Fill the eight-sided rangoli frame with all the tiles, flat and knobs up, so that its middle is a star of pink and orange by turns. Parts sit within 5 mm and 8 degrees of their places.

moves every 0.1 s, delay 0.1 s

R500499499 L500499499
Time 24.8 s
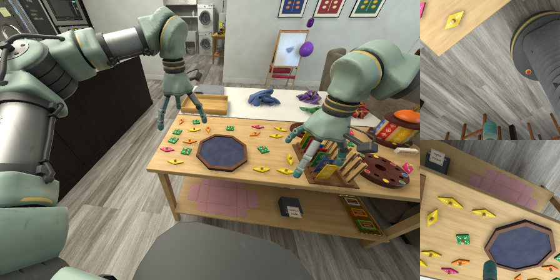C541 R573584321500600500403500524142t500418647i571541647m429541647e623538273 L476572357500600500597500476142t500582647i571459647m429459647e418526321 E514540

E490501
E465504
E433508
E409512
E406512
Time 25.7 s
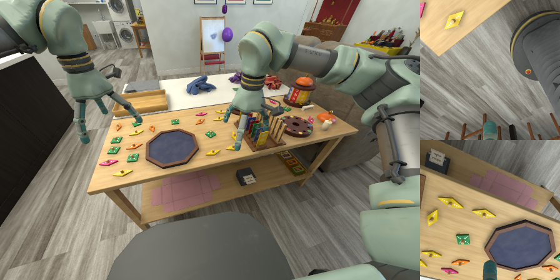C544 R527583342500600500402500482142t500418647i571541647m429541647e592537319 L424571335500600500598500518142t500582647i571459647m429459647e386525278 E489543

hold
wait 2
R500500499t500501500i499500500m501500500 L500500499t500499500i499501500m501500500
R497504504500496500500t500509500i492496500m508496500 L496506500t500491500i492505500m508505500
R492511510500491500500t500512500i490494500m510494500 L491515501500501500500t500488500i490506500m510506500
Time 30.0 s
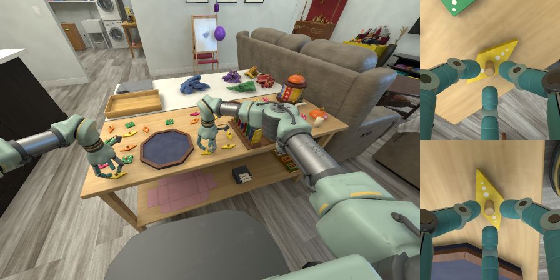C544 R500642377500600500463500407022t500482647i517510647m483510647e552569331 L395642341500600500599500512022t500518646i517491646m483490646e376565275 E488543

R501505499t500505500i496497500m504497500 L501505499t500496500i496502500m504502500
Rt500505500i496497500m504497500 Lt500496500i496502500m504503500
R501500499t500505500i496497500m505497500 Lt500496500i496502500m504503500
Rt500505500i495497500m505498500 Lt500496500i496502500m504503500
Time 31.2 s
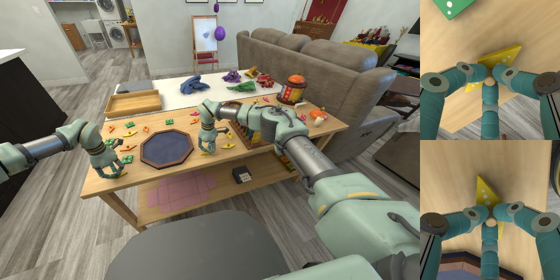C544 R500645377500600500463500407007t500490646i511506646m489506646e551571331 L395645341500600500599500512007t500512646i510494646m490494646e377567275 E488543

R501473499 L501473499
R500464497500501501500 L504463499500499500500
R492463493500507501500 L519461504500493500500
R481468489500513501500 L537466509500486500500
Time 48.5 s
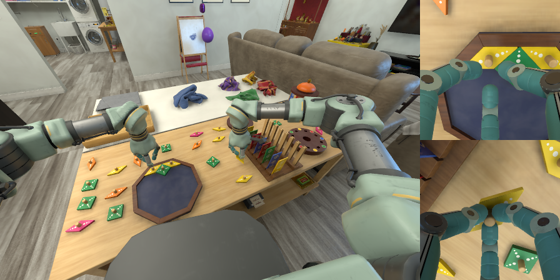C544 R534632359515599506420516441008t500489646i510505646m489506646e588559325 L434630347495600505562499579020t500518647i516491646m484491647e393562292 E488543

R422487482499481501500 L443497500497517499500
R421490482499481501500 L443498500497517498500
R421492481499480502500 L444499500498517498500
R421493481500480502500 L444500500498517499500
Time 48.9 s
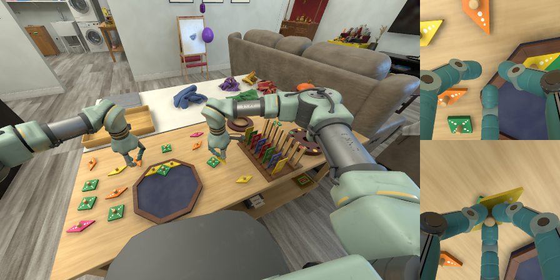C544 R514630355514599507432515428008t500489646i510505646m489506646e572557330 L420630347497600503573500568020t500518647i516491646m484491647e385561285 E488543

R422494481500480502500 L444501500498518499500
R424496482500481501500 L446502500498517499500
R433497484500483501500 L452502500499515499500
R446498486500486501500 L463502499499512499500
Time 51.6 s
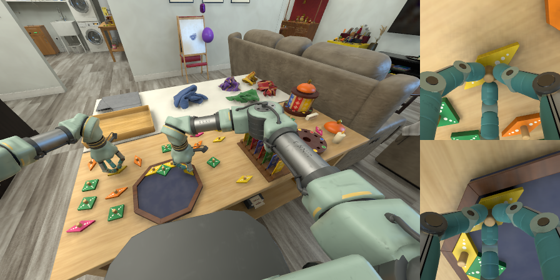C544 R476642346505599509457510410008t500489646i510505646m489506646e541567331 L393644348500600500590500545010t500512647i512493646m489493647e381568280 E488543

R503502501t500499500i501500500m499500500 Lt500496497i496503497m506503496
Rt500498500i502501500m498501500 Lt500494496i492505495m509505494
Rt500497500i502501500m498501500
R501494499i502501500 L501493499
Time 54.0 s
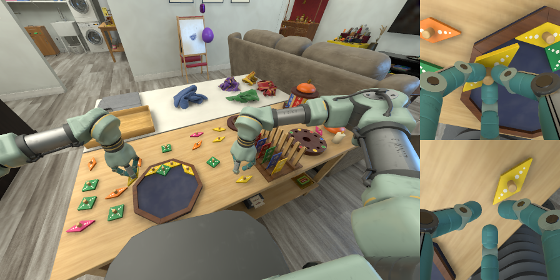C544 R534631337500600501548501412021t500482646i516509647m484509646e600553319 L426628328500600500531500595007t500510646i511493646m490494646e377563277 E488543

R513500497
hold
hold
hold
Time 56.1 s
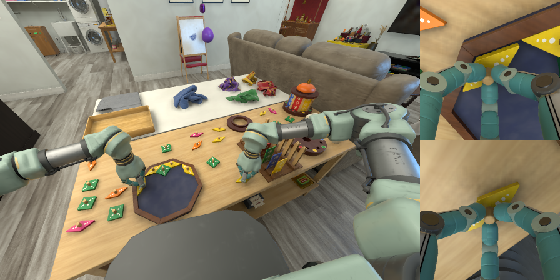C544 R540645336500600500557500418010t500487646i511507647m489507647e603560317 L429642326501600500522500597007t500510646i511493646m490494646e379572278 E488543

Rt500501499i497498498m503498498 L498502499t500501500i501500500m499500500
Rt500504498i493495495m507496496 Lt500502500i502499500m498499500
R500499499t500505497i492495494m508495495 L500499499t500503500i503498500m498499500
R500493499m507496496 L500494499
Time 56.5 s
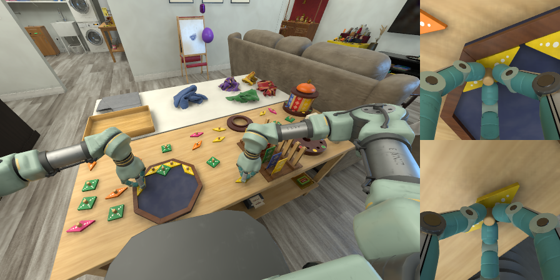C544 R540645336500600500557500418008t500487646i510505647m490506647e603561318 L429643326501600500522500597011t500512647i513493646m488493647e379573277 E488543

R500486499i493496496 L500486499t500504500i502499500m497498500
R500473499 L500473499t500504500m497498500
R497463498 L501464501t500504500
R482461491500497500500 L504466515502500500500
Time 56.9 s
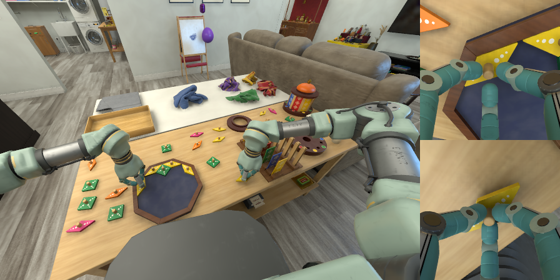C544 R540643336500600500557500418008t500488646i510505646m490506646e604559317 L429640326501600500522500597017t500516646i515491646m486492647e378571277 E488543

R464467483500493500500 L508475532503500500500
R448477476499490500500e458486523 L511485547504501500500
R439484473500488500500 L513491554504501500500
R436489471500487500500 L513494557504501501500
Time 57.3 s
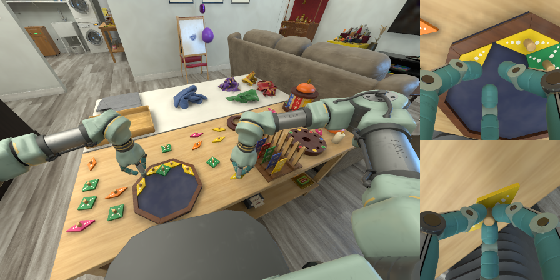C544 R530632332500600500562500422008t500488646i510505646m490506646e598554320 L431631336501600502523497597020t500518647i515491646m484491647e381566282 E488543

R435491469500487500500 L514495556505501501500
R435492469500487500500 L514496556505501501500
R435492469500487500500 L514497555505501501500
R435494469500487500500 L514498556505501501500
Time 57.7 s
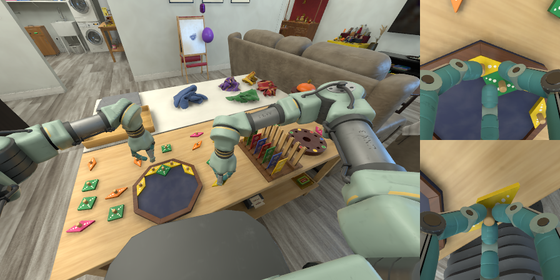C544 R513629324500600500571500430008t500488646i510505646m490506646e580552328 L434630351500600506524494597020t500518647i515491646m484491647e392565291 E488543

R435495469500487500500 L514500556505501501500
R435497469500488500500 L514502556506501501500
R436497470500488501500 L514503555506502501500
R445498474500489501500 L513503547
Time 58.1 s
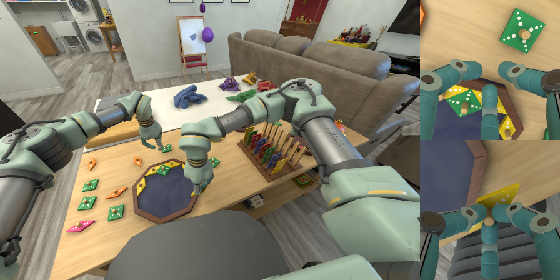C544 R493628315501600500580500440008t500488646i510505646m490506646e558552331 L439630369500599510525490596020t500518647i515491646m484491647e407565300 E488543

R456498479500491501500 L510502537504501500500
R472498486 L507500523
hold
R495499496
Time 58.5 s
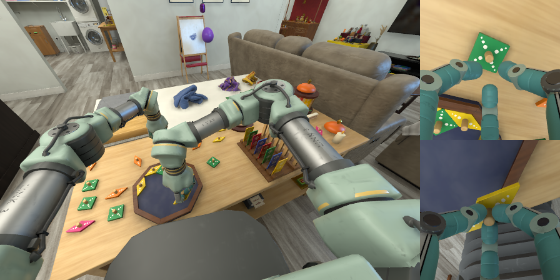C544 R478628308500600500586500449008t500488646i510505646m490506646e541552331 L442632382500599514526486596020t500518647i515491646m484491647e423567306 E488543

hold
hold
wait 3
L500498497
R501499500
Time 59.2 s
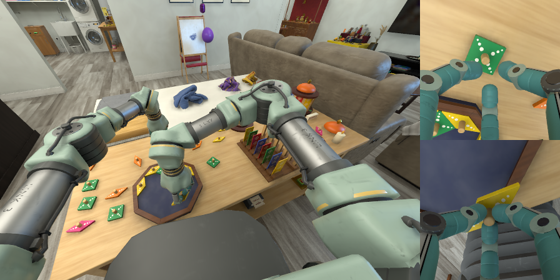C544 R476628308500600500586500449008t500488646i510505646m490506646e540552330 L442632384500599515526485595020t500518647i515491646m484491647e424567306 E488543

hold
hold
R501499499
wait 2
R501513499497500500500 L501511498
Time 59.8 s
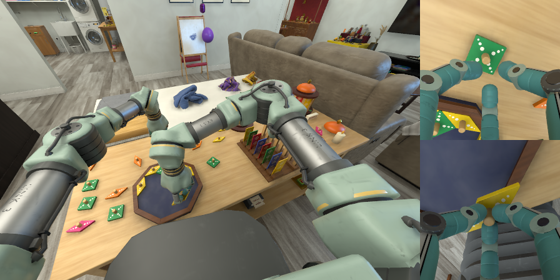C544 R476628308500600500586500449008t500488646i510505646m490506646e540552331 L442631383500599515526485595020t500518647i515491646m484491647e424567306 E488543

R501526500495500501500 L501524498
R501535500 L501534498
R501534500 L501534498t500496500i497501501m504503500
R501527499 L501526498t500495500i496502501m505503500
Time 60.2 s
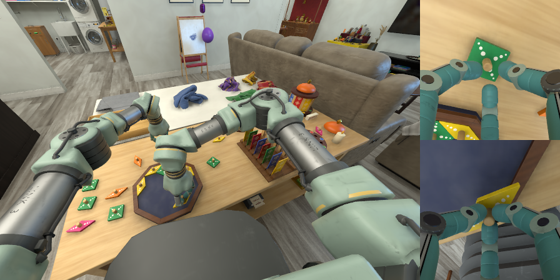C544 R476635308499600496586498449008t500488646i510505646m490506646e541557331 L442638384500599515526486595020t500518647i515491646m485491647e425570306 E488543

R501521498i494497497 L501518497t500495500i496502500m505503500
R501513497 L500510497t500495500i495503499m505503499
R502508497t500504498i495498498m505497497 Lt500495500i495503499m505503499
R503504497t500501499i498499499m502499499 Lt500499499i498501499m502501499
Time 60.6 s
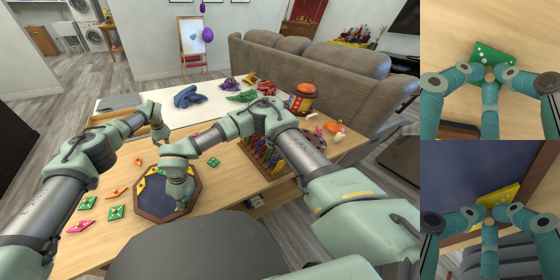C544 R477642307499600496586499449008t500488646i510506646m490506646e541563331 L442645384500599515526485595009t500513647i511493647m490494647e427574306 E488543

R502503498t500499500i501500500m499500500 Lt500496497i495503497m506503497
Rt500498500i502501500m498501500 Lt500494496i492505495m508505495
R501499499t500497500i502501500m498501500
R501494499t500498500 L501494498i493504496m507504496
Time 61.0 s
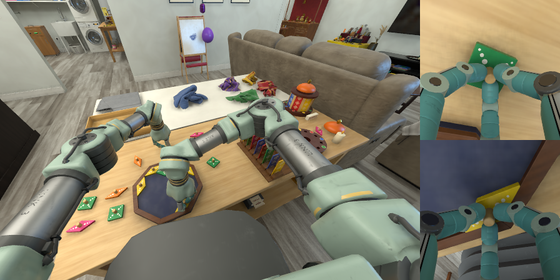C544 R477643307499600496586499449011t500486646i511506647m488506647e541564331 L442645384500599515526485595007t500512646i510494646m491495646e428575306 E488543

R501486499t500497500i503502500m497502500 L501486498
R500473499i504502500m497502500 L501473498
R501464501 L500463496
R508466514 L499462484
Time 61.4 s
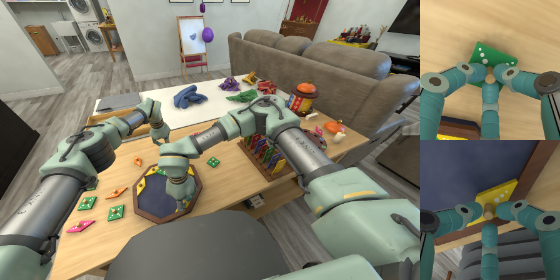C544 R477640307499600496586499449017t500483646i514508647m486508646e541562331 L442642384500599515526485595007t500512646i511494646m491495646e427573306 E488543

R517475529i501501500 L497468470500499500500e457486489
R525485545501500500500 L496477456499499500500
R530490554 L495484447499498500500
R533493559502501499500 L495488442499498500500
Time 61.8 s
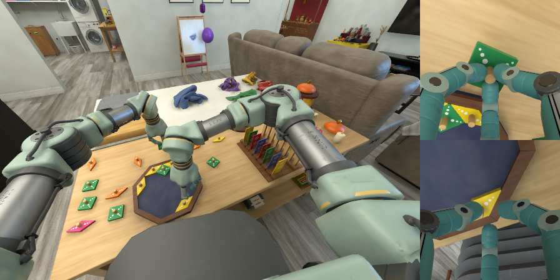C544 R481632314499600496586499449020t500482646i516509647m484509647e547555332 L442633378500599515526485596007t500512646i511494646m491495646e415568303 E488543

R535495562 L495490439498498500500
R535496563502501499500 L495492438498498500500
R535498563 L495492438498498500500
R535500563502500500500 L495493438498498500500
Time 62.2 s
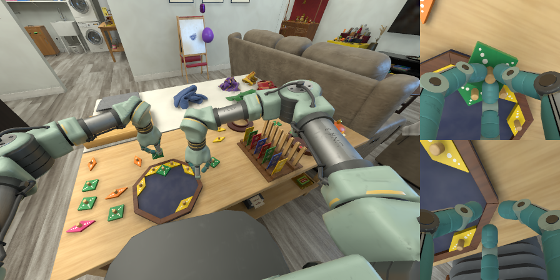C544 R492630335500600497586499449020t500482646i516509647m484509647e559553332 L440629358499599514523486596007t500512646i511494646m491495646e399566295 E488543

R535502563502500500500 L495494438498498500500
R532503557 L495495443498498500500
R527503547502501500500 L496497452
R519502532 L498498466
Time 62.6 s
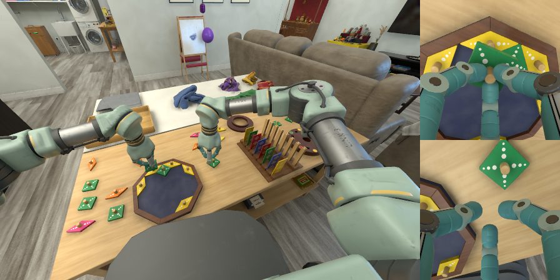C544 R501631352500600498586499449020t500482646i516509647m484509647e565552331 L438628342499599513521488597007t500512646i511494646m491495646e387565287 E488543

R511500518 L499499480499499500500
L500499491
R502499502
hold
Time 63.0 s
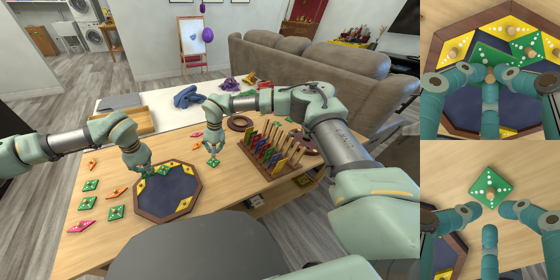C544 R506632360500600499585500448020t500482646i516509647m484509647e567553331 L438628333499599512520488597007t500512646i511494646m491495646e383565283 E488543

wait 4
R499498498 L501498501
hold
hold
hold
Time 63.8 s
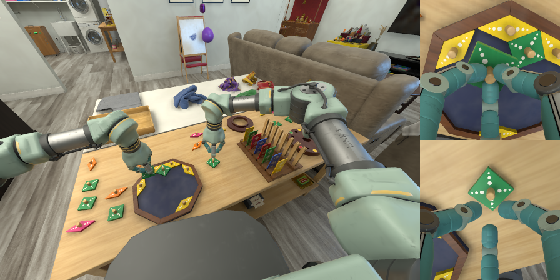C544 R506632360500600500585500448020t500482646i516509647m484509647e567553331 L438628334499599512520489597007t500512646i511494646m491495646e383565283 E488543

R501501499 L500501499
R501512499 L500512498500499499500t500494497i494505497m506504497
R501525499 L501525497499499498500
R501533499 L500532498
R501534499t500503501i496498500m504498500 L501533498499499499500
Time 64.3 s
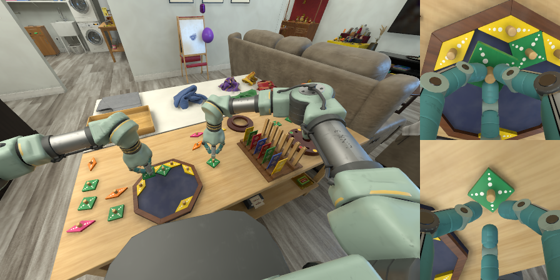C544 R505633360500600500585500448020t500482646i516509647m484509647e567555331 L438629334499599512520489597007t500512646i511494646m490495646e383567283 E488543

R501526499t500504501i495497500 L501527499
R501519499t500505500m504498500 L500521498
R500511499t500506500i495497500m505497500 L497513501
Rt500506500i495497500 L494508502t500495498i495503497m505503497
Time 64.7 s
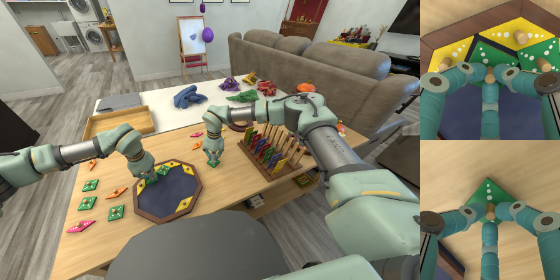C544 R506644360500600499585500448012t500486647i512507647m488507647e566561331 L438640333500599511519490598007t500512646i511494647m490495646e384573282 E488543

Rt500501499i498499499m501499499 L494504503t500498499i498501499m502501499
Rt500503497i494497496m506497496 L497502501t500501500i501500500m499500500
Rt500506496i491495494m509495494 Lt500502500i502499500m498499500
R501499499t500506497 Lt500503500i503499500m498499500
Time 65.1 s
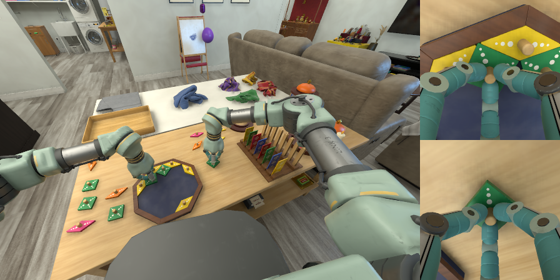C544 R506645360500600500585500448009t500488647i511506647m489506647e565562331 L436643334500599511518490598009t500513646i511494647m490494647e384574282 E488543

R501493499i492496496m508496496 L500494499
R501486499 L500486499t500503500i503498500m497498500
R501473499 L500473499m496498500
R499463498 L497464500m497498500
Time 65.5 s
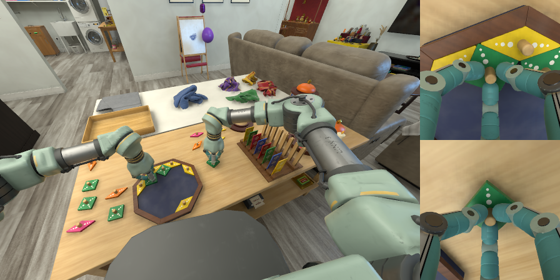C544 R506645360500600500585500448007t500489646i510506646m489506646e566561331 L436642334500599511518490598014t500516646i514493647m488493647e384574282 E488543

R491463496500503500500 L480466505501501501500t500501500i501499500
R481469491500506500500 L460475511
R472479489500509499500 L442484516501501502500
R466486487500510499500 L433489519501501502500
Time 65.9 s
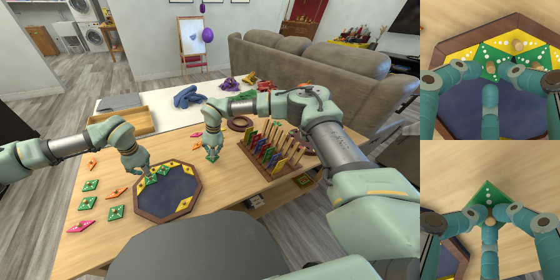C544 R504635360500600500584500446007t500489646i510506647m489506646e565555331 L432632336500599511519489598020t500518646i516491647m484491647e381567281 E488543

R464491486500511500500 L431492519501501503500
R464493486500511500500 L431493519501501503500
R464494485500511500500 L431494519501501503500
R464494486500511500500 L431495519501501503500
